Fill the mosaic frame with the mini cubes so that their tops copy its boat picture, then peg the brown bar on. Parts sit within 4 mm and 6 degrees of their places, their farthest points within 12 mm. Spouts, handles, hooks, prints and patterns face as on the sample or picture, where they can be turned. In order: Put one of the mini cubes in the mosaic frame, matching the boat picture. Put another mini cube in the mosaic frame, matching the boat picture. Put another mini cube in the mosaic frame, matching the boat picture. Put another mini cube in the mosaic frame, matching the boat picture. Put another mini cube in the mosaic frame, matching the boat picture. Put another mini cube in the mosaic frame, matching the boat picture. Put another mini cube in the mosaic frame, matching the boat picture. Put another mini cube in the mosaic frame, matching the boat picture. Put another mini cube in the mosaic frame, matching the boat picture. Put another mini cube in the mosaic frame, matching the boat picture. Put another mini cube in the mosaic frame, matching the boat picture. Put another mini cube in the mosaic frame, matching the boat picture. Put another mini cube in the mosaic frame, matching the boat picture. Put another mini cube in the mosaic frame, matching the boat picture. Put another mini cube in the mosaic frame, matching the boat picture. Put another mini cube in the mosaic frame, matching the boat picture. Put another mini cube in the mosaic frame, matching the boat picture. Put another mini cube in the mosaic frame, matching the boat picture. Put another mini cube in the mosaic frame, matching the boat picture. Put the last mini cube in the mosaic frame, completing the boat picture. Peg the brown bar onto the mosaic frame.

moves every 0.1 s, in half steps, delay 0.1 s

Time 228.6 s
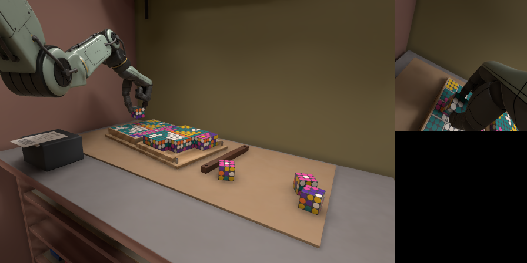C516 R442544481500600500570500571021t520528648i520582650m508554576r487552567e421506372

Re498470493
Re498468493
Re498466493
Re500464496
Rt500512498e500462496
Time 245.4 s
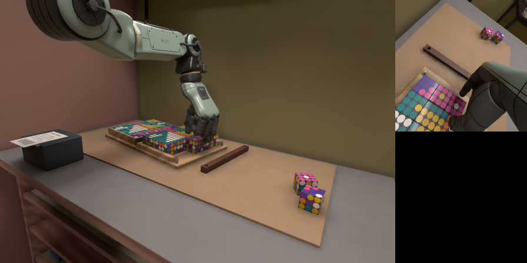C516 R501553430477595522571532437030t519523649i520590650m507553590r487549580e447479359

R524480482492488493500
R546490465496484494500
R560498451496482494500
R573500441494480493500
R581500437496480494500
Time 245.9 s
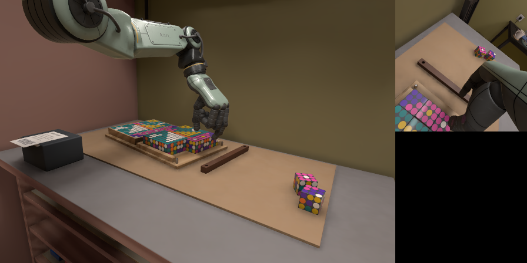C516 R511548423484598512581520444030t519523649i520590650m507553590r487549580e447481356

R585500432497482492500
R585500431497482492500
R585500432497480492500
R585500432497480490500
R585500432497482490500
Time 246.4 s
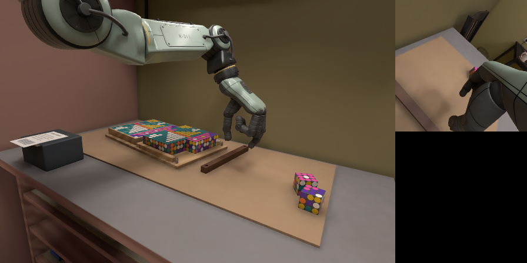C516 R534548404488599506591514460030t519523649i520590650m507553590r487549580e452483347

R585500432497482490500
R585500432497480490500
R582504434497480490500
R572516442497482490500
R556528456499482491500
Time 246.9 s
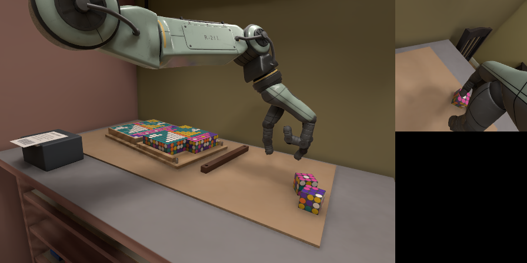C516 R558549385495600501597506478030t519523649i520590650m507553590r487549580e459483338

R535528471500486494500
R520520482500490494500
R509510493
hold
hold
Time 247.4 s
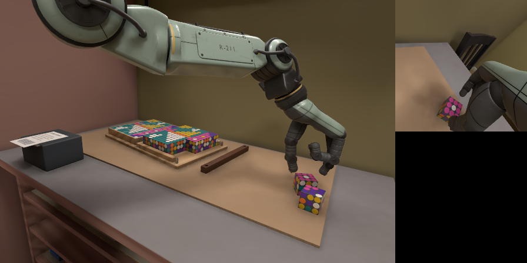C516 R567554377500600500599501489030t519523649i520590650m507553590r487549580e462483335

hold
hold
R499500502
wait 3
R500506500
R500514500
R500524500
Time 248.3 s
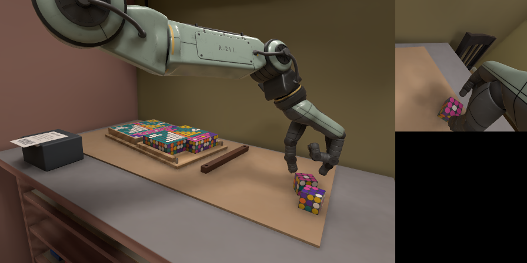C516 R567555377500600500599500489030t519523649i520590650m507553590r487549580e462483335

R500528500t500502500i499499500
R499522502t500505500i500496500
R499516502
R500508500t500504500i500495500
Rt500504500i500496500
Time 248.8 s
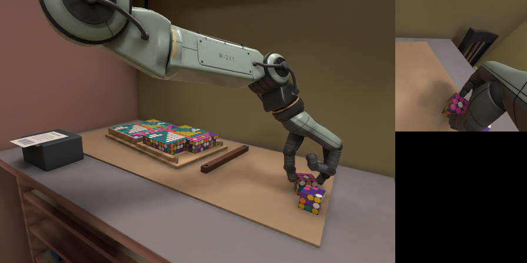C516 R567561378500600500599500489024t519526649i520587650m507553589r487549580e464482336

Ri500496500
Rt500501500i500498500
Rt501506499i501493499m500500497r500500497
Rt501511497i501488497m501500496r500500496
Rt501511497m501500496
R500494500t501513497i502487497m500500496r500500497
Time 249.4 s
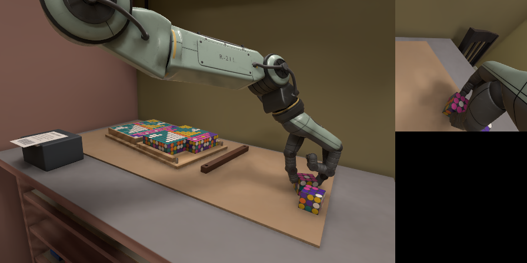C516 R567561378500600500599500489020t520529648i520583650m508553586r487549577e464482336

R500486500i502488498m500500496r500500497
R498472499m500500496r500500497
R499460502m500500496r500500497
R499454502m500500496r500501497
R497452501
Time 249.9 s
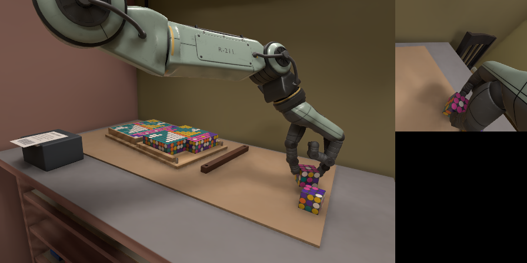C516 R567554378500600500599500489019t520530648i520583650m508553580r487549572e462483335

R486452507500506500500m500501497r500501497
R472456517500512500500
R455474527499516502500
R438490538499518502500r500502499
R421500546497518501500
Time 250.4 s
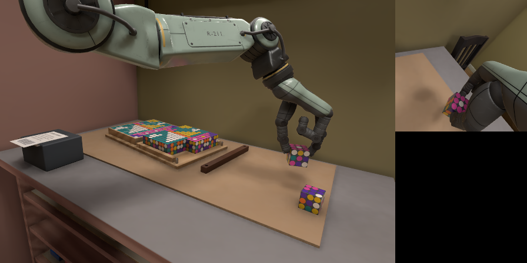C516 R559544382500600501598500480020t520530648i520583650m508554576r487550568e458485336

R415500552500520500500
R412500553500520500500
R410500553499518502500
R410500555499518502500
R410502555499520502500
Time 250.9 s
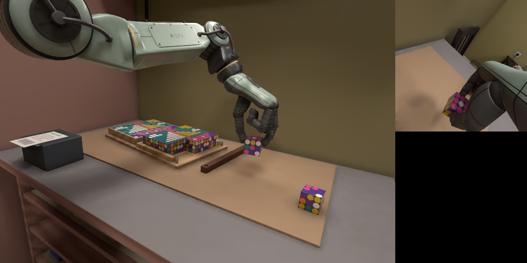C516 R536544396501600500593500462020t520530648i520583650m508554576r487552568e447487340

R410502555499520502500
R410502555499520502500
R410500555499520502500
R414500554501518503500
R426502546501518503500
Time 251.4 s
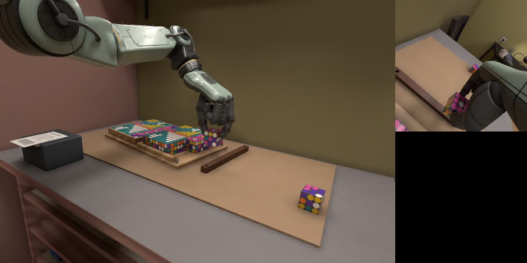C516 R511544411501600500584499445020t520530648i520583650m508554576r487552568e441486348

R440504537499518502500
R460508525499516502500
R477514515499510502500
R491510507
R497502501501502503500
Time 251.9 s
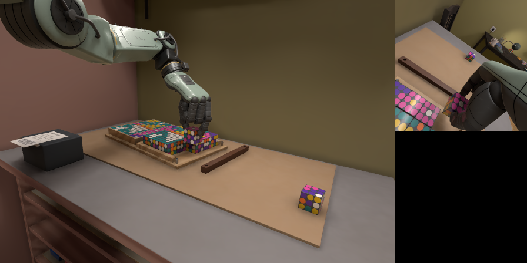C516 R499546418501600500576499434020t520530648i520583650m508554576r487552568e438483356

hold
hold
R499516504
R498530506498502499500
R499534502
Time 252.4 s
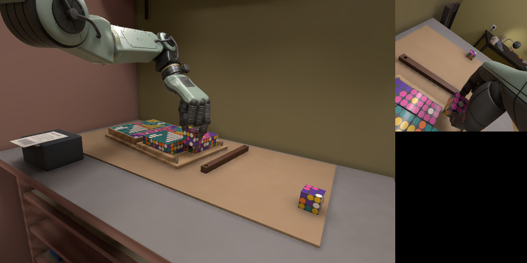C516 R498549419500600500575500434020t520530648i520583650m508554576r487552568e439483357

R501532503
R500530500
R502526501t501509498i501490498
R502518501t500503500i500497500
R503512503t500499500i500501500
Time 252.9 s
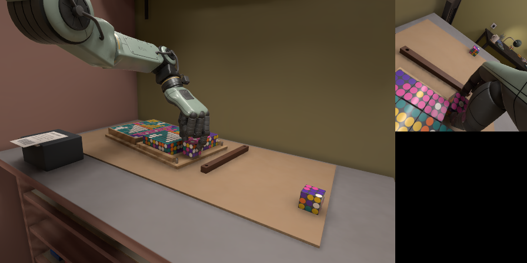C516 R499557419500600499574500433020t520529648i520584650m508554576r487552568e440481360

R501506503
R500502500t500499500i500501500
R500502500
R500500500502500501500t500497500i500503500
R503494497510498513500t500496500i500504500
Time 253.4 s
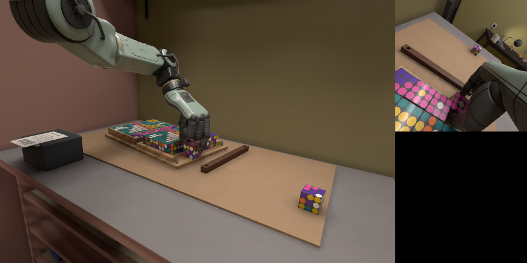C516 R499558420500600499574500433023t519527649i520586650m508554576r487552568e440481360

R507492494521498523500m500499502r500499502
R507492492526498527500m500499507r500498506
R506494491525500529500t500499500m500500507r500497508
R502496494523500528500m500500507r500498508
R498498499522500526500t500499500m500500507r500499505
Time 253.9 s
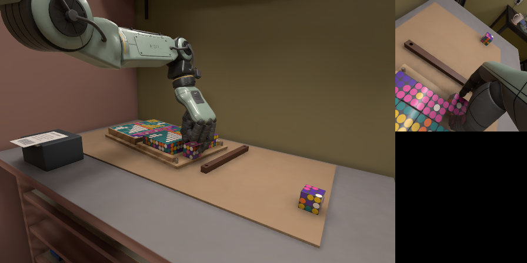C516 R499556419478596519572529437029t519524648i520590650m508553583r487549575e442484352

R491500507513500516500r500500503
R483498515
R480498518
R481500516
R487500512
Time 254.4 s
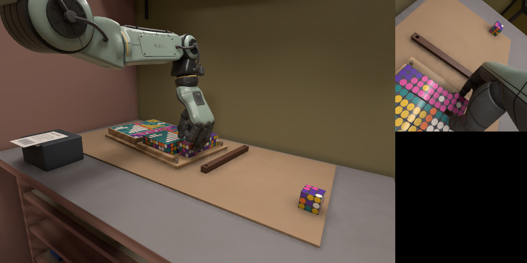C516 R495556422469591526569541440029t519523648i520590650m508553589r487549579e444485349

R493500506
R497500501
hold
hold
R501494498498500495500
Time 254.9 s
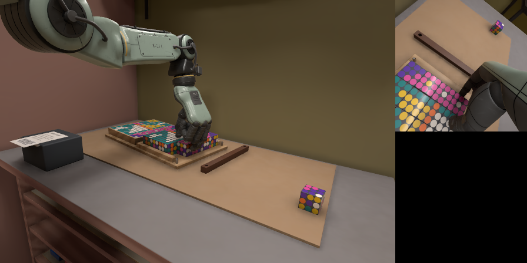C516 R494556423469591526569541440029t519523648i520590650m508553589r487549579e443485350

R501486498491500490500
R500474500485500483500
R499464502482500480500
R509470493487500484500
R525480480
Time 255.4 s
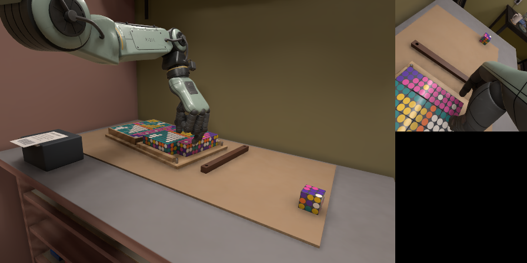C516 R495550423481597516573525436029t519523648i520590650m508553589r487549579e441484353

R541490462495498496500m500500501
R554496450495498496500
R567500440496500494500
R575500435496500494500
R578500432496498494500
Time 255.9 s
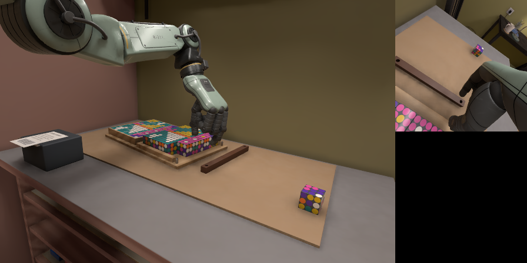C516 R509548410485598512574519436029t519523648i520590650m508553590r487549579e443485349

R578500432494498493500
R578500432494500493500
R579500430496500494500
R577500429496500494500
R577500431495500491500
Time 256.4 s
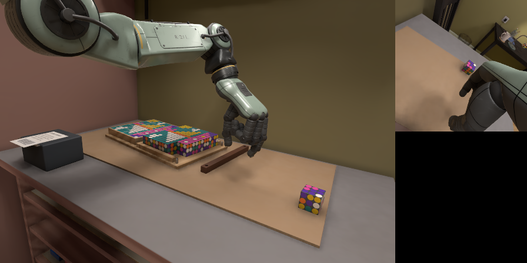C516 R531548390490599508576513436029t519523648i520590650m508553590r487549579e449486342

R578500432495498491500
R578500432494498493500
R578500432497500492500
R578502434497500492500
R566516442494500493500
